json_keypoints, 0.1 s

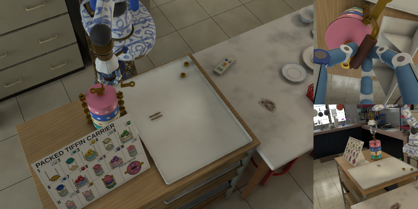R 490 -208 342, 1 1 -100, 96 -28 1, 13, tips 0 -21 148, 8 7 147, -9 7 147. Base. Camera 1308 -420 1419, -49 25 -84, 46 89 -1
{"arm": {"points": [488.8, -209.1, 462.1, 474.1, -203.3, 342.0, 505.8, -212.4, 342.2], "thumb": [0.0, -21.2, 147.7], "index": [8.5, 7.1, 147.2], "middle": [-8.6, 7.1, 147.1]}, "base": [0.0, 0.0, 0.000]}

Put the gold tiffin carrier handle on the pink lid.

{"arm": {"points": [465.8, -250.3, 457.9, 456.6, -246.1, 337.9, 475.0, -253.7, 337.9], "thumb": [0.0, -8.1, 142.0], "index": [6.9, -1.6, 144.6], "middle": [-6.8, -1.6, 144.4]}}
